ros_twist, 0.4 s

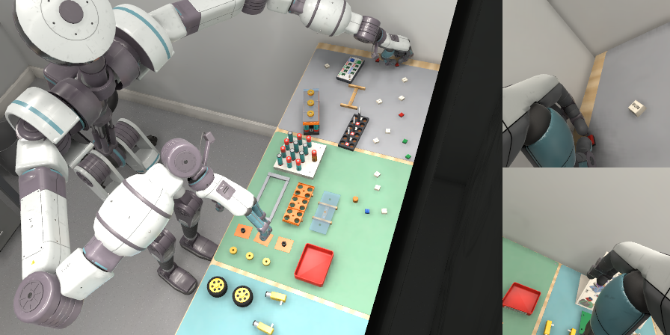R 629 -121 408, 0 0 -100, 100 0 0, 119, tips 21 -14 152, 30 130 154, 6 130 155. L 620 932 17, -2 15 -99, -74 -67 -9, 0, tips 24 -46 133, 27 -71 135, 9 -54 93. Base. Camera 1128 -562 1558, -40 42 -82, 83 54 -14

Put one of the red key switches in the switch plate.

right_twist: {linear: {x: 0.000, y: 0.000, z: 0.000}, angular: {x: 0.00, y: 0.00, z: 0.00}}
right_gripper: {position: 0.119}
right_thumb: {thumb_x: 0.000, thumb_y: 0.000, thumb_z: 0.000}
right_index: {index_x: 0.000, index_y: 0.000, index_z: 0.000}
right_middle: {middle_x: 0.000, middle_y: 0.000, middle_z: 0.000}
left_twist: {linear: {x: 0.001, y: 0.002, z: -0.012}, angular: {x: 0.00, y: 0.00, z: 0.00}}
left_gripper: {position: 0.000}
left_thumb: {thumb_x: 0.000, thumb_y: 0.000, thumb_z: 0.000}
left_index: {index_x: 0.000, index_y: 0.000, index_z: 0.000}
left_middle: {middle_x: 0.000, middle_y: 0.000, middle_z: 0.000}
cmd_vel: {linear: {x: 0.000, y: 0.000}, angular: {z: 0.000}}
